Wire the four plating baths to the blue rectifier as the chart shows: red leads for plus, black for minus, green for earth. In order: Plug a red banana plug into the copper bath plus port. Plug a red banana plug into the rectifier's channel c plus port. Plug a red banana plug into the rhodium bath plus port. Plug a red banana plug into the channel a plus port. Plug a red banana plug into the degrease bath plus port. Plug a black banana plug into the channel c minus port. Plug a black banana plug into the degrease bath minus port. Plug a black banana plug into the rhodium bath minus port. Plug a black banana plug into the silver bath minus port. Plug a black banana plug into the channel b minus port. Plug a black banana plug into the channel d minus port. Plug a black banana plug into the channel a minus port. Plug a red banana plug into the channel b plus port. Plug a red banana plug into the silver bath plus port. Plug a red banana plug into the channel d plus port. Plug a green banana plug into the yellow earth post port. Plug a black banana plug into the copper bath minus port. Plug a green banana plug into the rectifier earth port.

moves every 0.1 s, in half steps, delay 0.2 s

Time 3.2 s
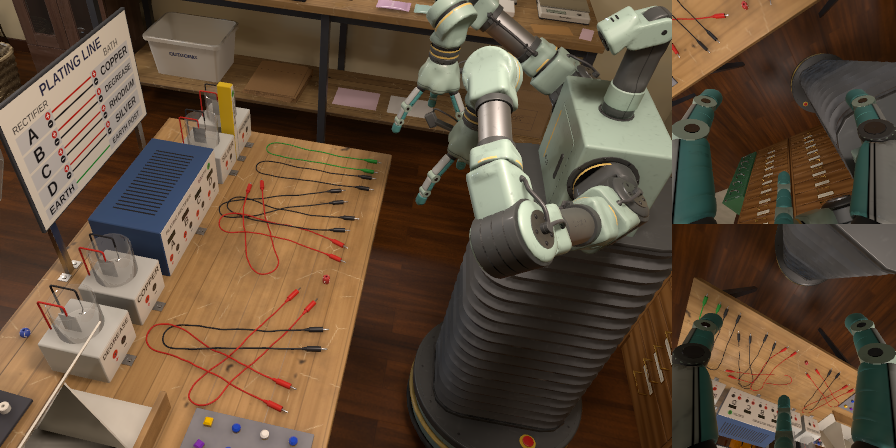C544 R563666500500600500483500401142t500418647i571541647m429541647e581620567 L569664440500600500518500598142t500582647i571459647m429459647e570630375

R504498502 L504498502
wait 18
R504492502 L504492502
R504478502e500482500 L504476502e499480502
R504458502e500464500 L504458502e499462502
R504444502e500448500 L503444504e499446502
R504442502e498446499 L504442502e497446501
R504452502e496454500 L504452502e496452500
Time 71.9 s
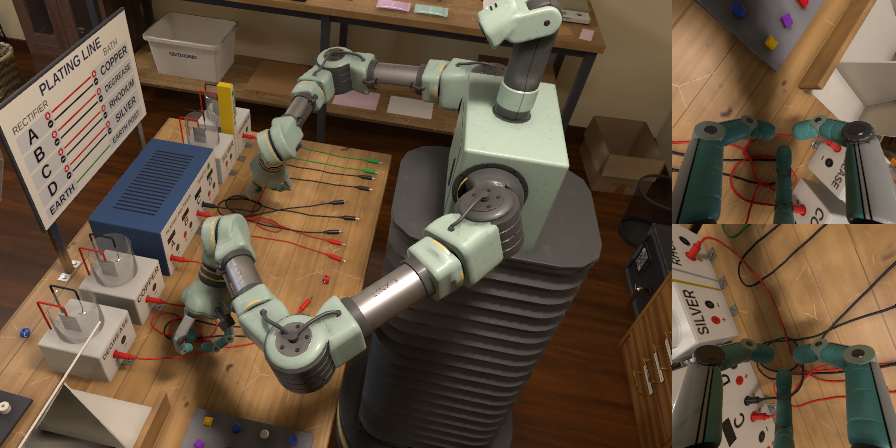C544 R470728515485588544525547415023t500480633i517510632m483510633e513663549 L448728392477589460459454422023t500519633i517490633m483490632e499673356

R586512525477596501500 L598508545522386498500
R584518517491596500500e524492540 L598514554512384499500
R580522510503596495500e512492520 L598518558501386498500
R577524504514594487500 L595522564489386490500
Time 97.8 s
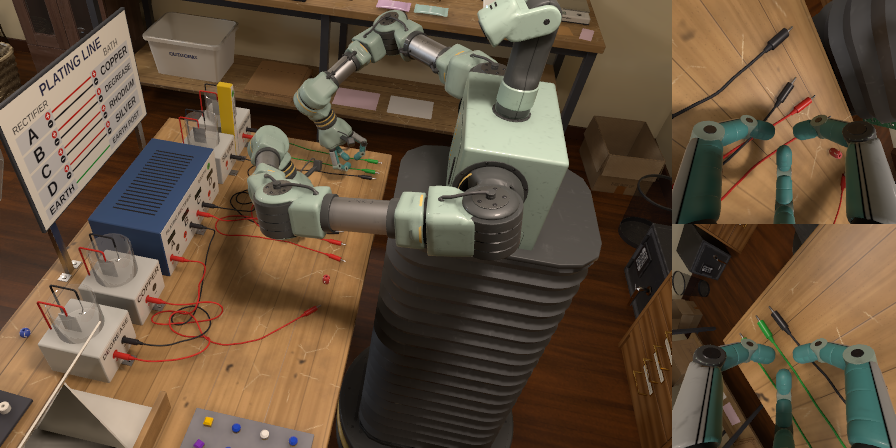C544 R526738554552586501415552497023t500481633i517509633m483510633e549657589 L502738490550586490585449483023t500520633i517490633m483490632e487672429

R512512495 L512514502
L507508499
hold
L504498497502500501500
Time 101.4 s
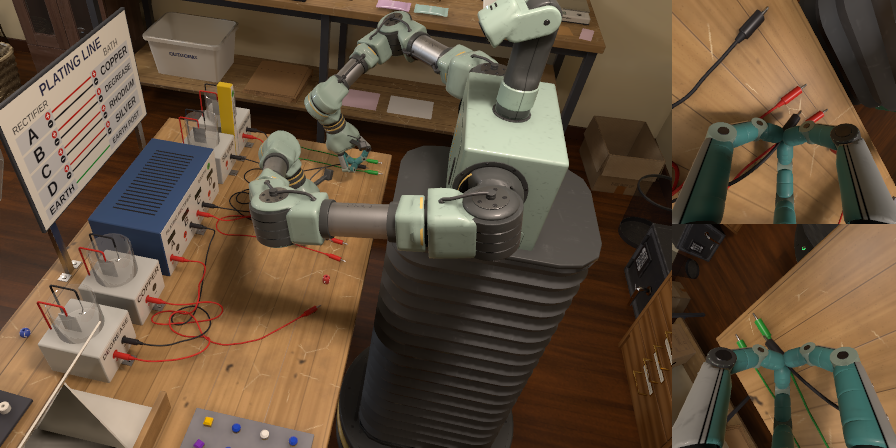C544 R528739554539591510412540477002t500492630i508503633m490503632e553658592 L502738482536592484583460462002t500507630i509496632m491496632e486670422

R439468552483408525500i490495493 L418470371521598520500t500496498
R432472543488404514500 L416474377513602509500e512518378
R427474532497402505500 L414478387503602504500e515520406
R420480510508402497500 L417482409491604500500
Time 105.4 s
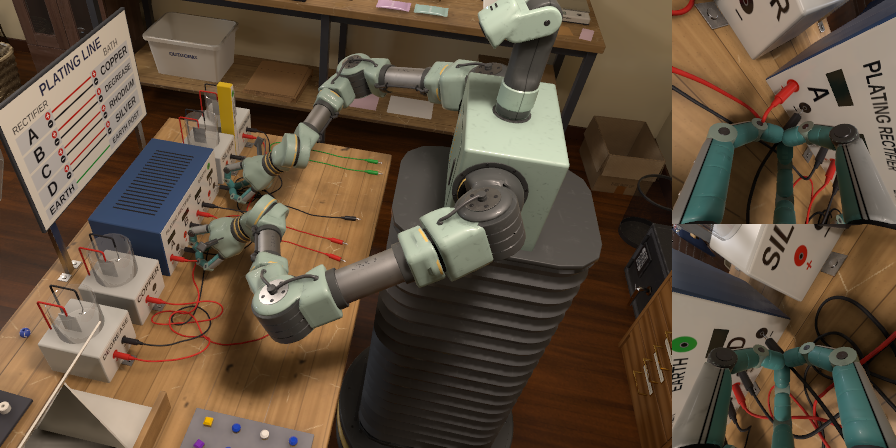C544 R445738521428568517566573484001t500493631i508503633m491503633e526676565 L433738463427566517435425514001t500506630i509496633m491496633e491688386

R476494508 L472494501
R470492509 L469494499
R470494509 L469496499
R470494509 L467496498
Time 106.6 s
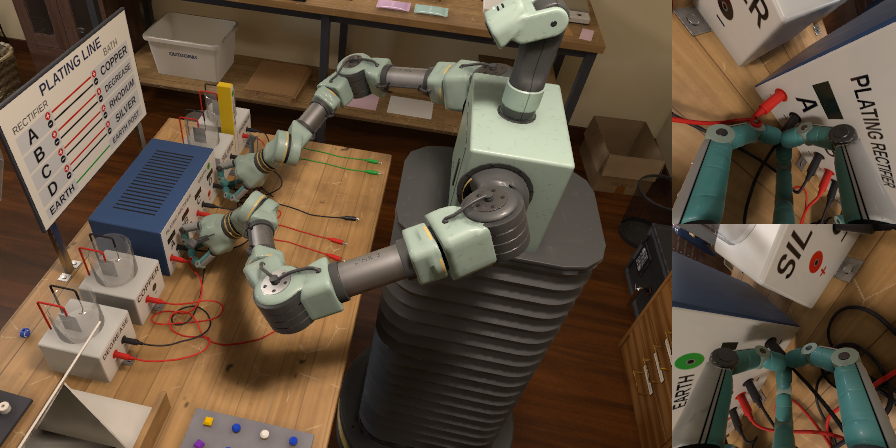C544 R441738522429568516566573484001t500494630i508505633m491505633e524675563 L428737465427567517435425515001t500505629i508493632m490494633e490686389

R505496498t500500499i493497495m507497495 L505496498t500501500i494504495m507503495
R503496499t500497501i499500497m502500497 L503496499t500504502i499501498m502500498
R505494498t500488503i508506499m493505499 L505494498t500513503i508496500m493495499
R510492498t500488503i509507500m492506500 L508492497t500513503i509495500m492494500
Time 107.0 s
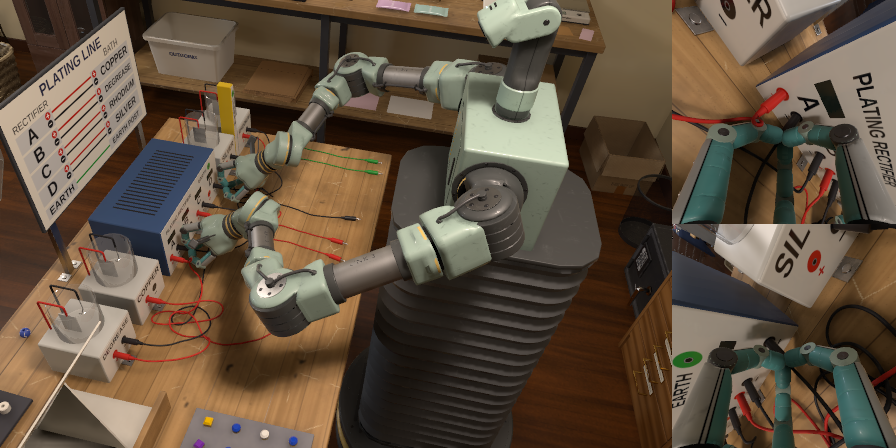C544 R441738522429568517566573484001t500493630i508504633m491504633e525675564 L429738465427566516435425515001t500506630i508495633m490496633e490687388

R518486496500504500500t500490502i509506501m492506501 L517486493500494500500t500511502i510495501
R523480494500512500500t500497500i504502501m497503501 L526478489500484500500t500503500i508497501
R533474493501524498500i501500500m499501500 L535474480499468497500m499499500
R541472495500538496500 L542470472499450493500i504499501
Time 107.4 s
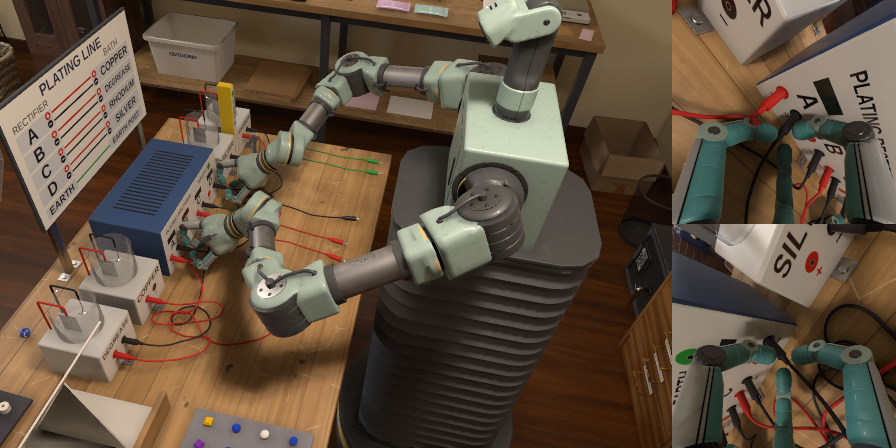C544 R442738522429568517566573484022t500481633i516510632m484509632e525675564 L430737465427566516435425514021t500520633i515491632m484491633e491687388

R552470500497552492500 L546472456501430489500i501500500
R558470510493564487500 L550472438502414483500i498501500e502520553
R566472521489574483500 L549474420505406478500i497501500e500512543
R571474533485580481500 L547474405509402475500e492488523
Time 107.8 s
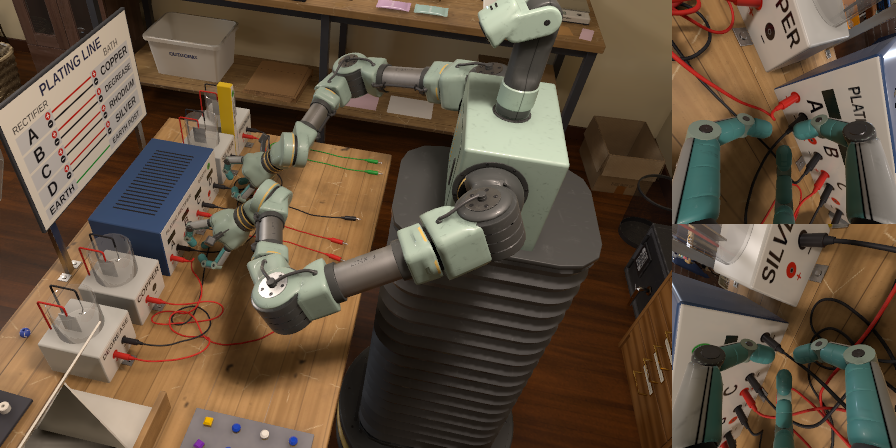C544 R448734521434569529563572472024t500480632i517510633m483510632e523674562 L436733459427568498432427498026t500520633i520489633m483490633e491689391

R577478543480584478500 L546478395515400472500e475436491
R579480548474584477500 L544480385519398472500e466394462
R580482551468584479500 L545482379526398473500e473388436
R578486550463584481500 L547484380532396474500e491414418
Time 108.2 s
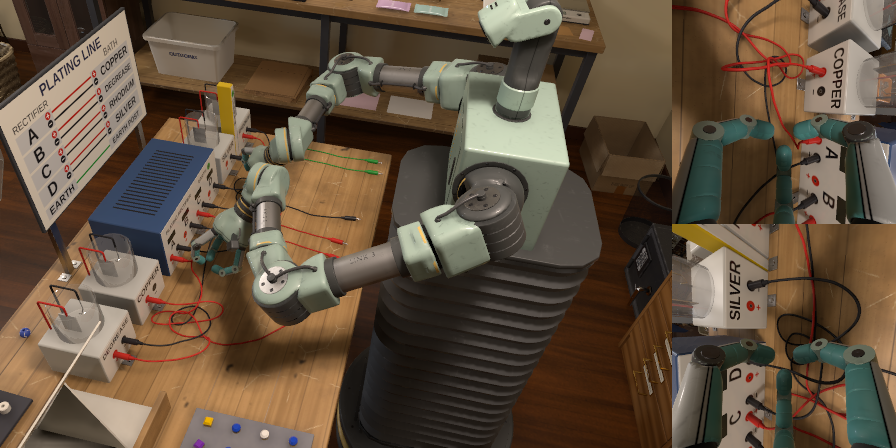C544 R460730526458578546551563441024t500480632i517510633m483510632e520671559 L444730444447578468434438458024t500520633i517490633m483490633e490688395

R578488545460586486500 L550486386536396478500
R575490537458586489500 L552490396541396483500
R572494522460586495500 L554494411541396490500
R571498506462586500500 L555498425539396495500
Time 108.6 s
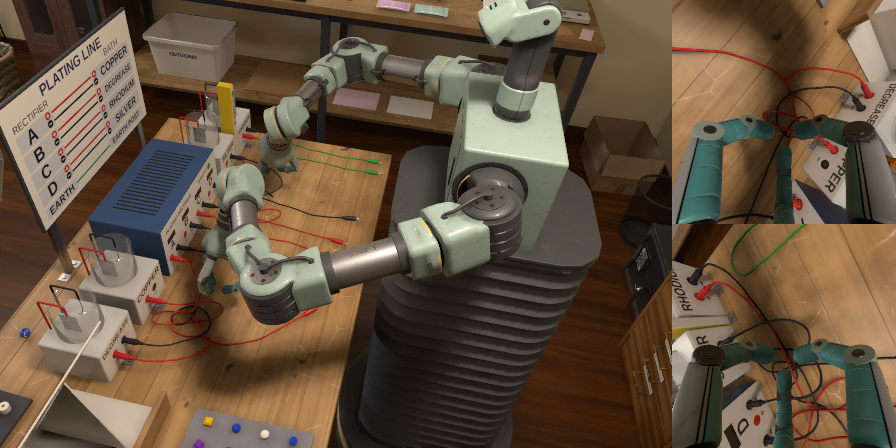C544 R473729534488590542521544413024t500480632i517510633m483510632e523664565 L451728425481590461463456418024t500520633i517490633m483490633e487672382

R567502483467586503500 L558500445533396502500
R565504466472588506500 L561504462527396505500e545502418
R559510443481590506500 L566508482520394506500e540510437
R556512423491592504500 L568512499512392504500e529510458
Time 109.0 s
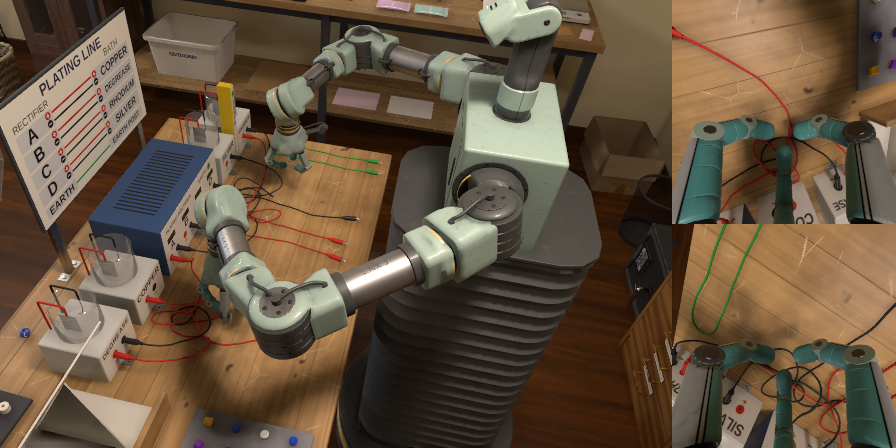C544 R484728536504597525482525405024t500480632i517510633m483510632e530660574 L459728413501597475509475404024t500520633i517490633m483490633e493667363

R550516404501592498500 L571514519503392499500
R547518394507590490500 L571516533497392494500
R541518386512588481500 L570518543490394484500
R539520387515586472500 L567518549489396474500
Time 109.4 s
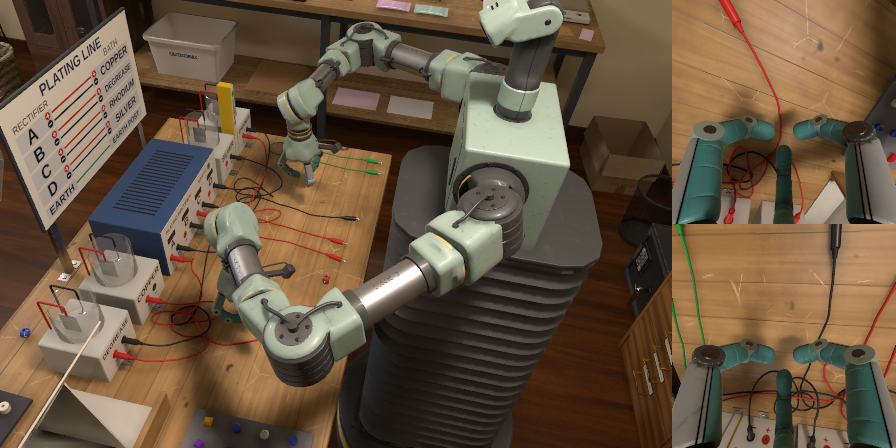C544 R494730526509599511436515425024t500480632i517510633m483510632e529659573 L470730410509599489564486424024t500520633i517490633m483490633e499668354

R536520392514584464500 L564518550492398464500
R534520400511582458500 L559518547495400459500
R531520415506576458500 L554520539501402455500
R528520429503570461500 L549522532507406456500e523536478
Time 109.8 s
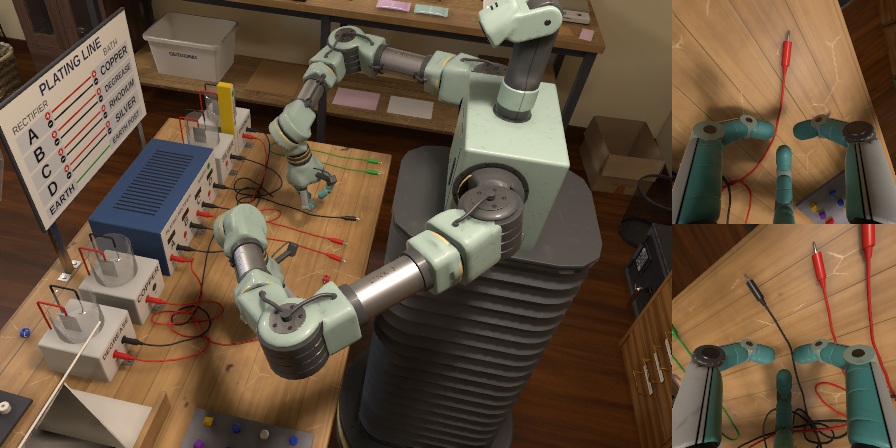C544 R501734505529595509409530471024t500480632i517510633m483510632e517656558 L483734418527596496594473481024t500520633i517490633m483490633e497667357

R525520448500562466500 L541522521511414463500
R522518462496556473500 L532520512511424470500
R519518476496544482500 L525516509510440481500
R516516486497534489500 L518514505508452489500
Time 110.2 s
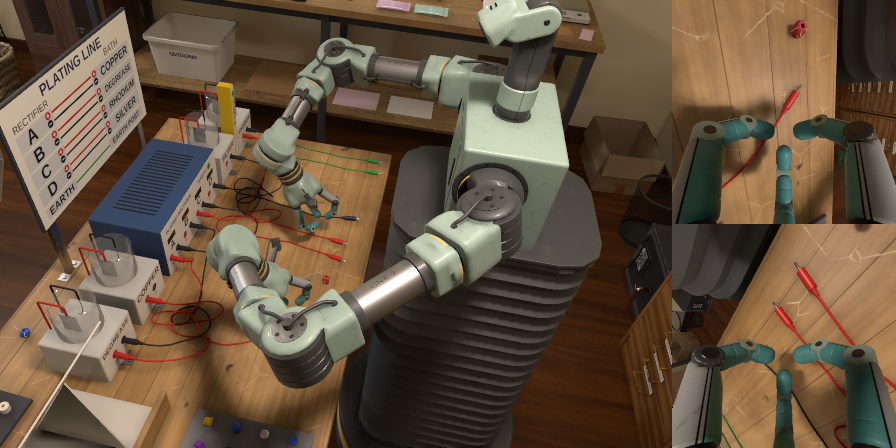C544 R506738492551586495415551510024t500480632i517510633m483510632e513660549 L492738424546587517582451530024t500520633i517490633m483490633e499671354

R510512494498522495500 L512512502505470496500
R508508497 L508510502
R504504500
L504502502
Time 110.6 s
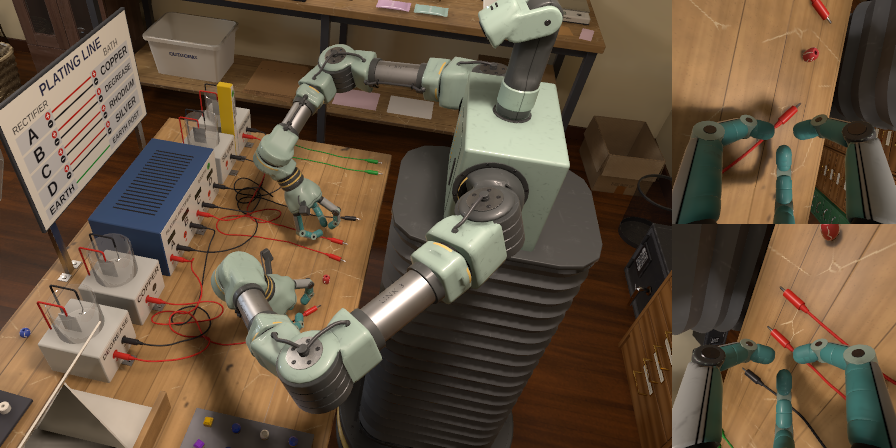C544 R509741488556581481424559527024t500480632i517510633m483510632e514664551 L495740426546581536564442550024t500520633i517490633m483490633e505674348

hold
hold
hold
hold
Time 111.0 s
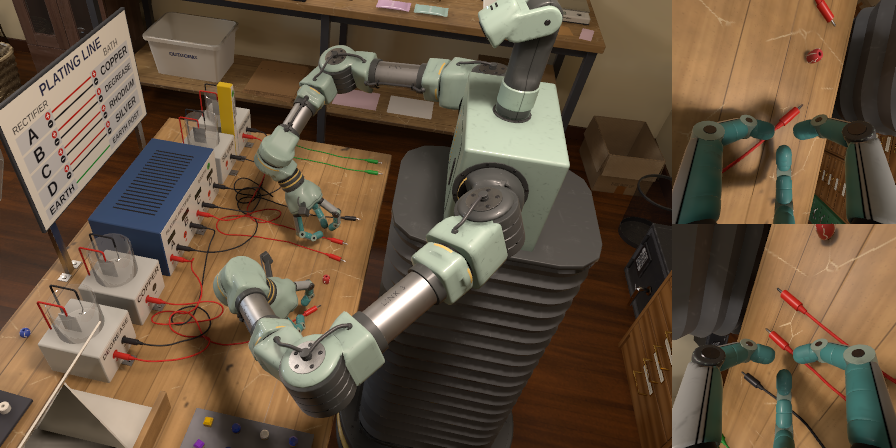C544 R509742488555581480424559528024t500480632i517510633m483510632e515665551 L495741426545581537563442551024t500520633i517490633m483490633e506675347

hold
R503498504 L503498504
L503498506
hold
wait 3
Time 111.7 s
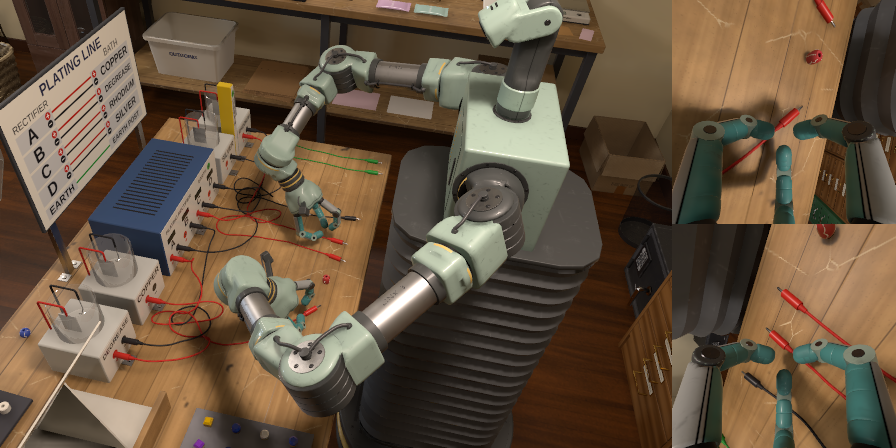C544 R509742488555581480424559528024t500480632i517510633m483510632e515665552 L495742426545581537563442551024t500520633i517490633m483490633e506675347

R513514496497496501500 L511512508501504498500
R523528491497494501500 L518526514501506498500
R525534491 L521532516501506498500
R520528492t500504500i496498500m503498500 L518528514500504500500t500496500i496502500m504502500
R515518497t500505500m504498500 L513518509t500495500i495503500m504503500
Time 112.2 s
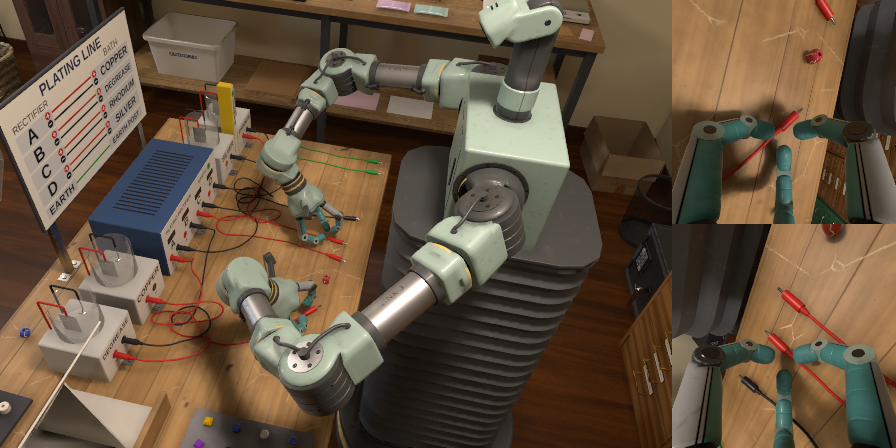C544 R511745487556581480424559526024t500480632i517510633m483510632e515666551 L497744428547581536564441549024t500520633i517490633m483490633e505676348

R510510498t500505500i496498500m504498500 L508510506m504503500
R506504501t500504500i496498500m504498500 L505504503t500496500i495503500m504503500
R505504503t500504500i496498500m504498500 L504504502t500496500i495502500m505502500
R504504502t500504500i496498500m504498500 L504504502t500496500i495502500m505502500
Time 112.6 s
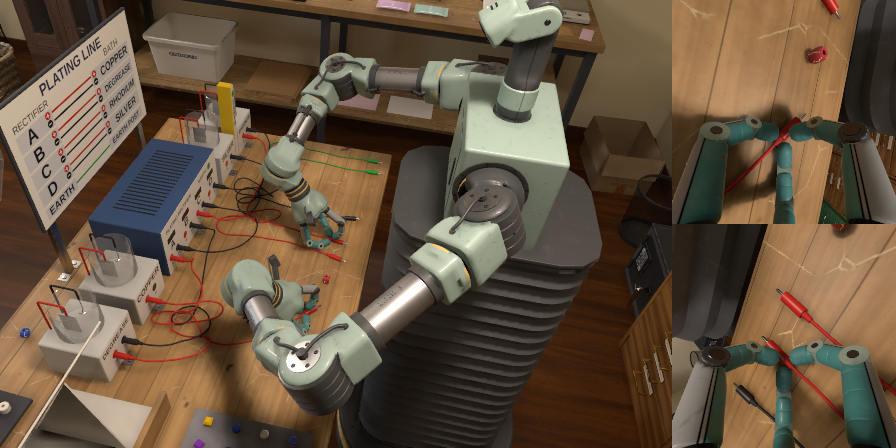C544 R513748486556581481423559526014t500486632i513507633m486507632e515669551 L499747429547581536564441549014t500515633i513493633m487493633e505679350

R504506502t500504500i496498500m504498500 L504504502t500498500i495502500m502500500
Rt500499500i496498500m500501500 Lt500498498i496501497m504501497
R504508502i498499500 L504506502t500497497i495502495m506502495
Rt500503498i497498497m504499497 Lt500497498
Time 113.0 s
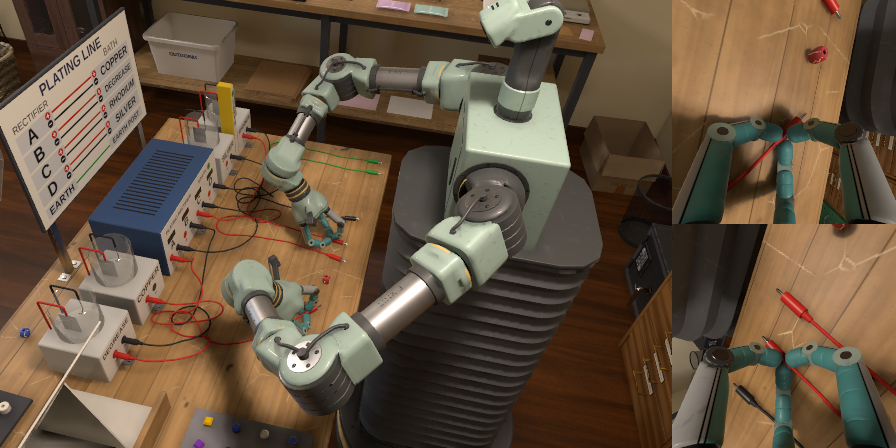C544 R513748486556581481423559526007t500488633i509505633m489505633e515669551 L499748429547581536564441549008t500512633i510495634m489495634e505679350

Rt500505498i496498496m506499497 Lt500498499
Lt500499500
hold
Rt500503499
